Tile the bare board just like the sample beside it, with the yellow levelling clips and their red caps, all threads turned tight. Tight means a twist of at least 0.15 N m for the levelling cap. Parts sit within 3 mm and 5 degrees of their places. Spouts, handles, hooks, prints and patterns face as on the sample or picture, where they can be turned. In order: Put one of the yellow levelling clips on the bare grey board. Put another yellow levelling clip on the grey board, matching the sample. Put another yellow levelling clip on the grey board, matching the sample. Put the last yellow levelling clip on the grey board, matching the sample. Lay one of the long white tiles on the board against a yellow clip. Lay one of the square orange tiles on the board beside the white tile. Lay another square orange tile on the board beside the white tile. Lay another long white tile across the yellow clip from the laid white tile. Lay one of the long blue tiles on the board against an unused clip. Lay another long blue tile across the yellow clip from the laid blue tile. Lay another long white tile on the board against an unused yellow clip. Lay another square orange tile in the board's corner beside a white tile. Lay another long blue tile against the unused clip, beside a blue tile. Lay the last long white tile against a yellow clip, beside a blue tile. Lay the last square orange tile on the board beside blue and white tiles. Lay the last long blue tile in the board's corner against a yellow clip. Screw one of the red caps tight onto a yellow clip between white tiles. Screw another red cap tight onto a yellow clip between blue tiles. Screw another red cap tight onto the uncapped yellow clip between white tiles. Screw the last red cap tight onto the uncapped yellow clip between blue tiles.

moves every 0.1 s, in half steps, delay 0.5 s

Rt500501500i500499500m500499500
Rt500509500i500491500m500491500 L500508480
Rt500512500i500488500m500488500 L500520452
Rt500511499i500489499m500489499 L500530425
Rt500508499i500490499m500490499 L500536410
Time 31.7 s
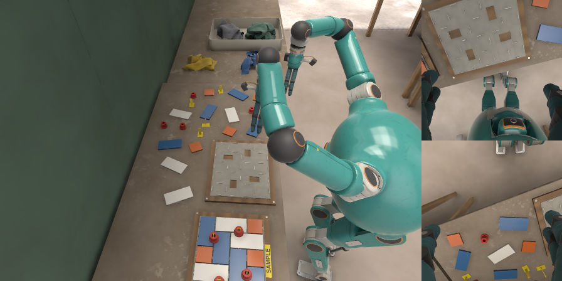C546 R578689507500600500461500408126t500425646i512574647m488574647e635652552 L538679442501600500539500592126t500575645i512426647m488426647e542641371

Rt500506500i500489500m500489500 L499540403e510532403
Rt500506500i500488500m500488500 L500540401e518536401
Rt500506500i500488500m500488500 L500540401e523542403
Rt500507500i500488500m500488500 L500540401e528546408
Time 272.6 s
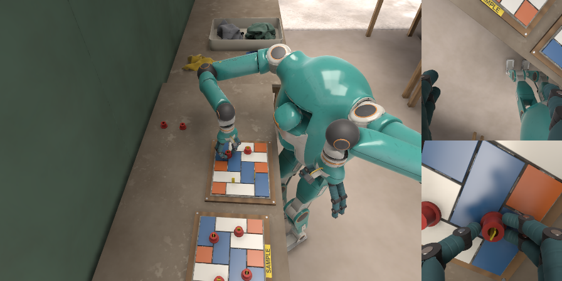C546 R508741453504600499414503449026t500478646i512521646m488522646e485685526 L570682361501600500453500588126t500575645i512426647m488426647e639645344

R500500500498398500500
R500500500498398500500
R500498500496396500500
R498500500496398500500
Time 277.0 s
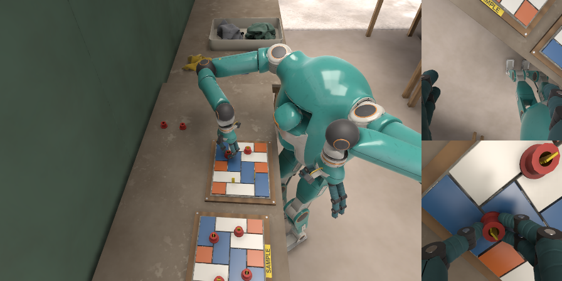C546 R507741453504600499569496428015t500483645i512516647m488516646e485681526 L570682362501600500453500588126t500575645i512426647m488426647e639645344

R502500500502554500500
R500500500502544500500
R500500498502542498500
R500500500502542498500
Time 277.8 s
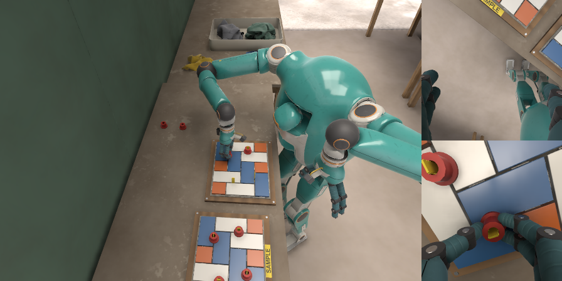C546 R508741453504600498456500410016t500483645i512516647m488516646e485684526 L570682362501600500453500588126t500575645i512426647m488426647e639645344

R500502500502540498500
R500500500502530500500
R500502500502520500500
R500502500502516498500
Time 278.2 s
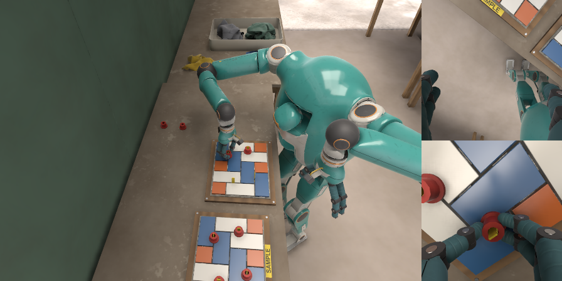C546 R508741453504600498430501428016t500483645i512516647m488516646e485684526 L570682362501600500453500588126t500575645i512426647m488426647e639645344

R500500500500498500500
hold
hold
hold
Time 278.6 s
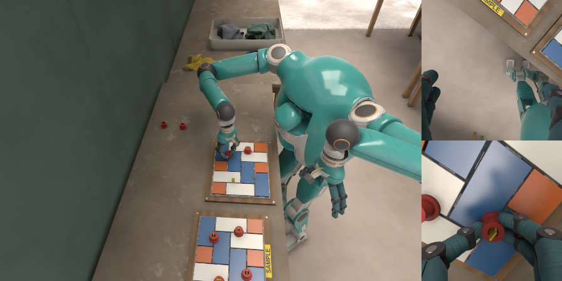C546 R508741453504600498413502450016t500483645i512515646m488516646e485685526 L570682361501600500453500588126t500575645i512426647m488426647e639645344

hold
R500500500500508500500
R500500500500512500500
R500500500500514498500
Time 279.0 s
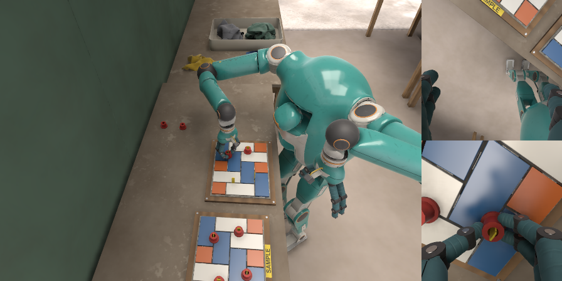C546 R508741453503600498413502451016t500483645i512515646m488516646e485685526 L570682362501600500453500588126t500575645i512426647m488426647e639645344

R500500500500514498500
R500500500500510500500
hold
hold
Rt500515494i500490497m500490496
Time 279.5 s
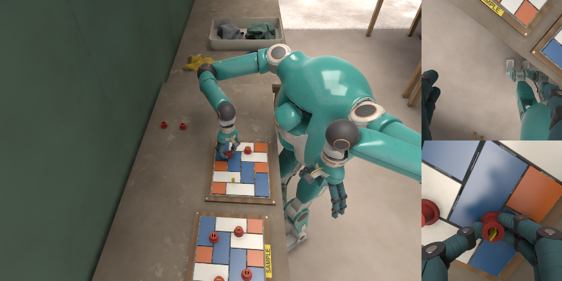C546 R508741453503600498411502455016t500483645i512515646m488516646e485685526 L570682362501600500453500588126t500575645i512426647m488426647e639645344

R500502500t500505498i500497499m500496499
Rt500499500i500501500m500501500
Rt500498500i500502500m500502500
R500498500t500497500i500503500m500503500
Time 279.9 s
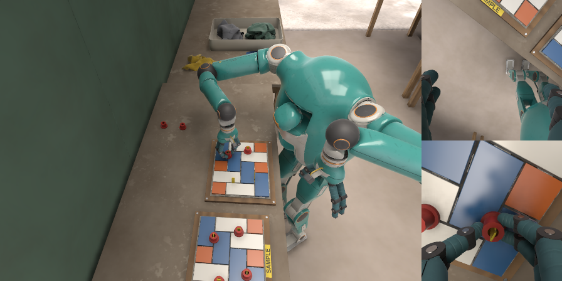C546 R508741453503600498408502461017t500482646i512516646m488517646e485685526 L570682362501600500453500588126t500575645i512426647m488426647e639645344

R500492502t500496500i500505500m500504500
R500472502t500493500i500510500m500509500
R496454504500498500500i500509500m500506501
R479452519502488500500i500505500m500504500
R460460538502478500500m500501500
R445476555500470500500
R439488563500466500500
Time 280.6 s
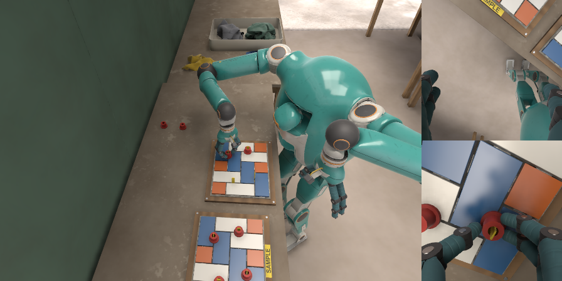C546 R508740453503600498408502461025t500478646i512520647m488521646e485685526 L570682361501600500453500588126t500575645i512426647m488426647e639645344

R434496567500466500500
R432498564500464500500
R434500565502464500500
R434500565502464502500
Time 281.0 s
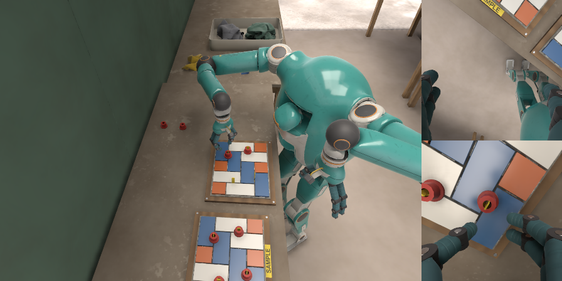C546 R502730458503600499413502451036t500473646i512526647m488526646e485679530 L570682361501600500453500588126t500575645i512426647m488426647e639645344

R434500567500464502500
R434500567500464502500
R434502567500464500500
R434504565500464500500
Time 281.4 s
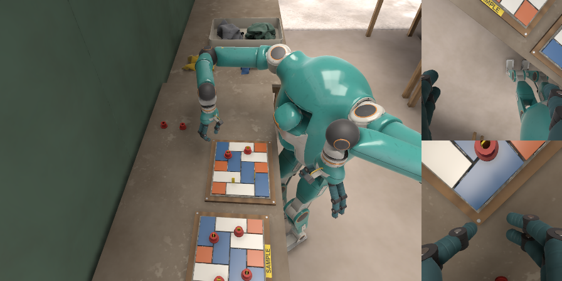C546 R487729473503600499429502430036t500473646i512526647m488526646e487675546 L570682362501600500453500588126t500575645i512426647m488426647e639645344

R434510565500464502500e516484531
R436514565500464502500
R439520559500466502500
R447528551500468502500
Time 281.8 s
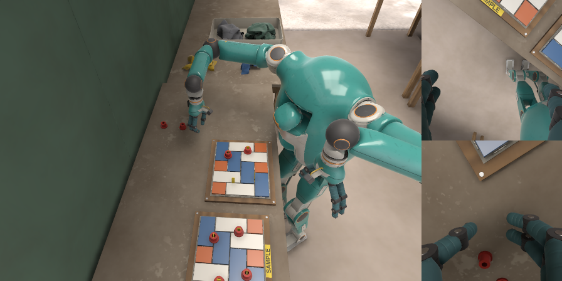C546 R473729487501600500450501414036t500473646i512526647m488526646e491672558 L570682362501600500453500588126t500575645i512426647m488426647e639645344

R464536538500474500500
R479536523500482500500
R491524510500490502500
hold
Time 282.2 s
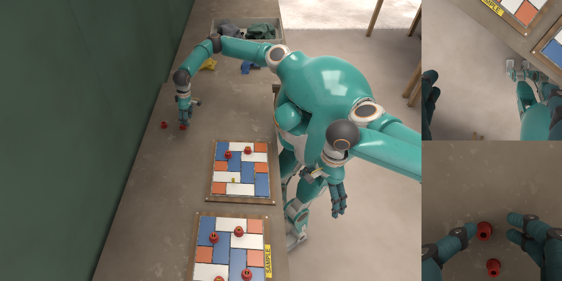C546 R459732501501600500474500403036t500473646i512526647m488526646e495669565 L570682362501600500453500588126t500575645i512426647m488426647e639645344

hold
hold
hold
R498512498t500503499i500498500m500499500
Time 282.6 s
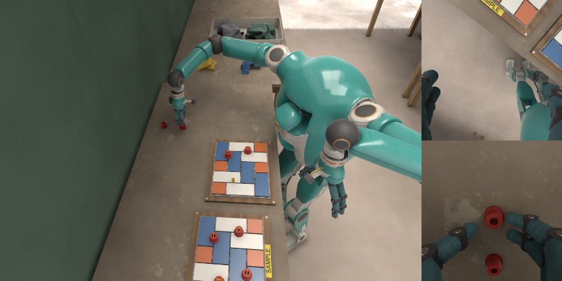C546 R451739508501600500491500400036t500473646i512526647m488526646e496672567 L570682362501600500453500588126t500575645i512426647m488426647e639645344

R496522496500498498500t500508498i500495499m500495499
R498528496t500503499i500498500m500498500
R500528498t500507498i500495499m500494499
R500522500t500497501i500500501m500501501
R500514500i500501500
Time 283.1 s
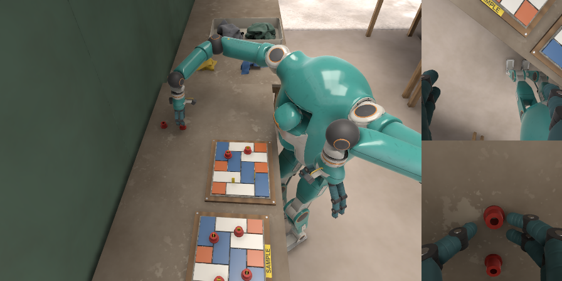C546 R451739508500600500491500400036t500473646i512526647m488526646e496672567 L570682362501600500453500588126t500575645i512426647m488426647e639645344

hold
Ri500501500m500501500
hold
hold
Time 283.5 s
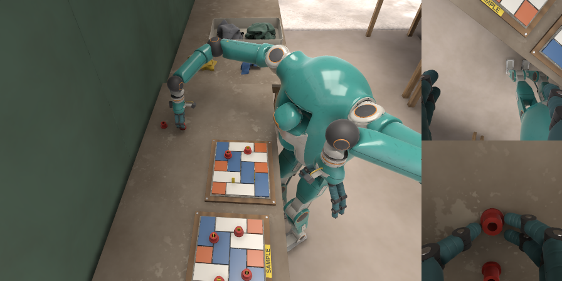C546 R451745507501600500492500400027t500478644i512523646m488522646e496675566 L570682361501600500453500588126t500575645i512426647m488426647e639645344

Rt500505500i500495500m500495500
hold
Rt500505500i500495500m500495500
Rt500505500i500495500m500495500
Rt500505500i500495500m500495500
Rt500499500i500495500m500499500
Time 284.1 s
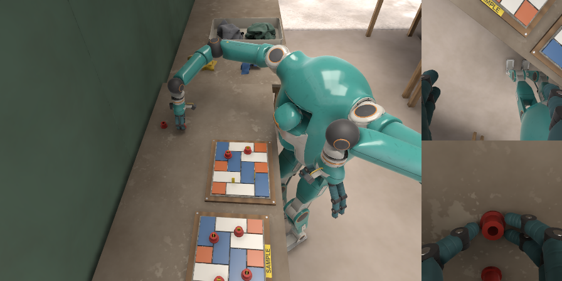C546 R451746507501600500492500400031t500475645i512524646m488524647e496676566 L570682362501600500453500588126t500575645i512426647m488426647e639645344

Rt500502499i500499500m500498499
Rt500509497i500496498m500493497
Rt500515494i500492497m500489496
Rt500518492i500489495m500486495
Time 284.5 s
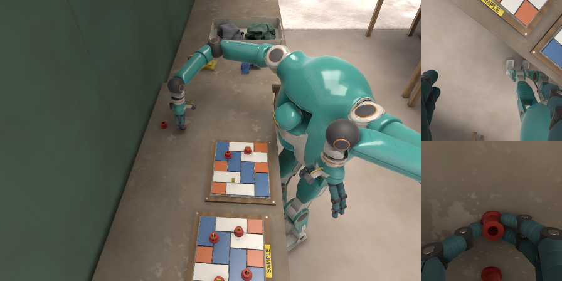C546 R451746507501600500492500400021t500481646i512518647m488519647e496676566 L570682362501600500453500588126t500575645i512426647m488426647e639645344

Rt500517493
Rt500516494i500489496
hold
hold
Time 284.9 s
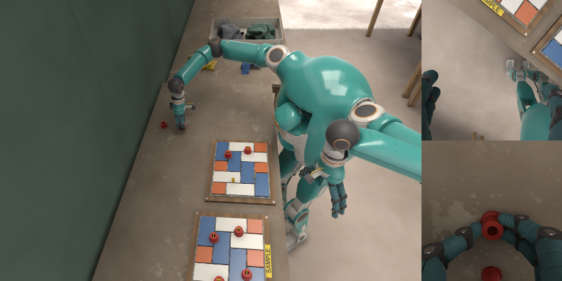C546 R451746507501600500492500400019t500481646i512516647m488518647e496676566 L570682362501600500453500588126t500575645i512426647m488426647e639645344

R500484500498496500500
R502466496498492500500
R511450483498482502500
R522444465498474500500
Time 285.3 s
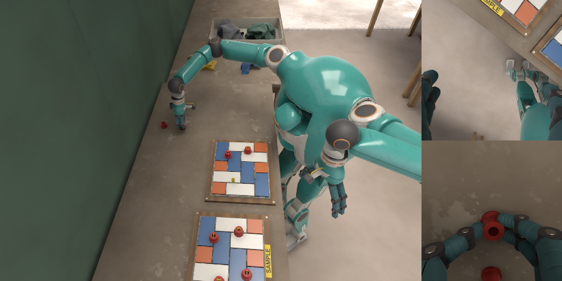C546 R451746507501600500492500400016t500483645i512515646m488518647e496676566 L570682362501600500453500588126t500575645i512426647m488426647e639645344

R533450448498468500500
R542462434496464498500
R546474428496464498500e482498467
R546484424496464498500e480500461
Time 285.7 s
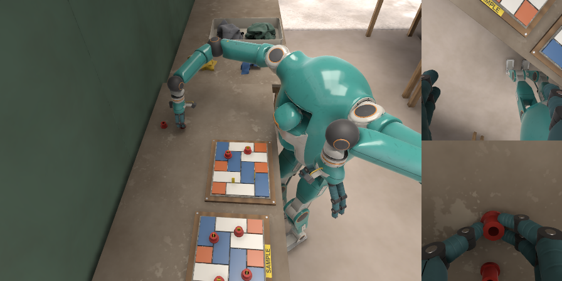C546 R451743507501600499495499400016t500483645i512515646m488518647e496674567 L570682362501600500453500588126t500575645i512426647m488426647e639645344

R548490425498464498500
R548494423498464498500
R548498423496464498500
R548500423496464498500
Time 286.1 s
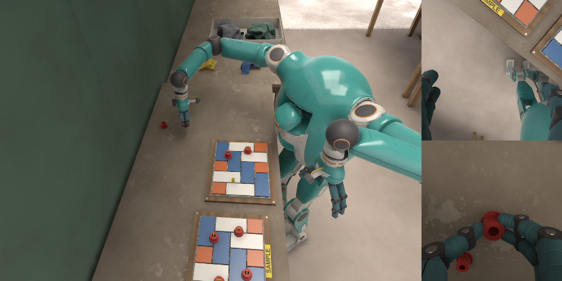C546 R458732496501600497518497402016t500483645i512515646m488518647e494672564 L570682362501600500453500588126t500575645i512426647m488426647e639645344

R548500425496464498500
R548500423496464498500
R548500423496464498500
R548500423498464498500
